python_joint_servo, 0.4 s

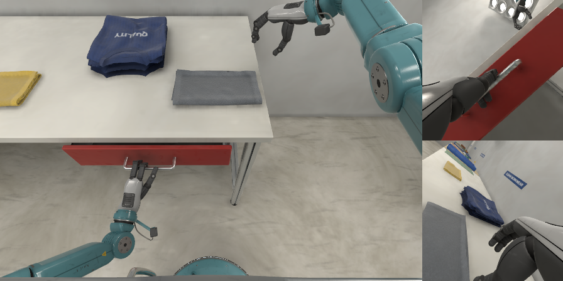R joints 90 9 -27 15 73 -67 -66, 734 -163 961, 15 21 -97, 55 80 26, 57, tips 15 11 124, 21 83 126, 4 83 126. L joints 13 34 -64 74 -103 -63 145, 450 224 661, 84 -7 -54, -54 4 -84, 0, tips 65 -95 80, 23 -82 105, 4 -84 111. Torso joints 257. Base. Head 0 56. Camera 160 0 1299, 56 0 -83, 0 -100 0
right.servo_j([1.577, 0.150, -0.463, 0.254, 1.282, -1.175, -1.145])
right.gripper.move(0.057)
right.move_thumb(0.015, 0.011, 0.124)
right.move_index(0.021, 0.083, 0.126)
right.move_middle(0.004, 0.083, 0.126)
left.servo_j([0.220, 0.597, -1.114, 1.283, -1.797, -1.105, 2.536])
left.gripper.move(0.000)
left.move_thumb(0.065, -0.095, 0.080)
left.move_index(0.023, -0.082, 0.105)
left.move_middle(0.004, -0.084, 0.111)
torso.move(0.257)
base.move(0.000, 0.000, 0.000)
head.move(0.001, 0.978)

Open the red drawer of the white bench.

right.servo_j([1.559, 0.160, -0.467, 0.299, 1.278, -1.181, -1.120])
right.move_index(0.021, 0.082, 0.126)
left.servo_j([0.190, 0.615, -1.134, 1.291, -1.836, -1.150, 2.555])
left.move_thumb(0.064, -0.096, 0.080)
left.move_index(0.022, -0.075, 0.103)
